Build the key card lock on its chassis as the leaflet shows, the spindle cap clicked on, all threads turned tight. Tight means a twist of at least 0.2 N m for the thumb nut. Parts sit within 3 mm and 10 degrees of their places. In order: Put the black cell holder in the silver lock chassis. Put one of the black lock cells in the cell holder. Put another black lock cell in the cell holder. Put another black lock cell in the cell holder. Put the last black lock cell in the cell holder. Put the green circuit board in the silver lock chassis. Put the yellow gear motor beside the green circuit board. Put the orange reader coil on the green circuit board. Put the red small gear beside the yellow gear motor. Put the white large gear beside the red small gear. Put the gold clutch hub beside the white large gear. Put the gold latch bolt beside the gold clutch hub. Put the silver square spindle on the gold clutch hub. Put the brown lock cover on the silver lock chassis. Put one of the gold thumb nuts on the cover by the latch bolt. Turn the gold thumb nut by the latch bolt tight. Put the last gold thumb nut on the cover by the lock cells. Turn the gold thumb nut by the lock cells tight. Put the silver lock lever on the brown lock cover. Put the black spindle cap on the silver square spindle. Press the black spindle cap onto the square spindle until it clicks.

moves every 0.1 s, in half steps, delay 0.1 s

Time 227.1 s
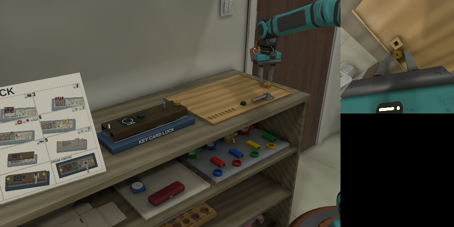C526 R600641620500600499403500476037

R500508498
R500502498500500500479
R500498498
hold
hold
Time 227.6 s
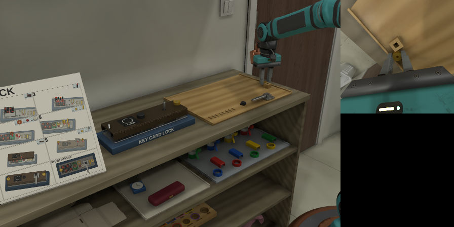C526 R601643620500600500403500476023

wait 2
R500496498
R500490498
R500480498
R499456496
R497434495
R487416486500498500500
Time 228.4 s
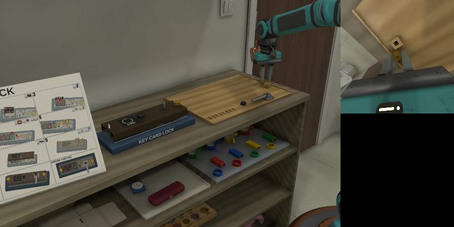C526 R600638620500600499403500476023

R473410477500494500500
R445410456500488500500
R421418438500484500500
R397436421500480500500
R388456410499478502500
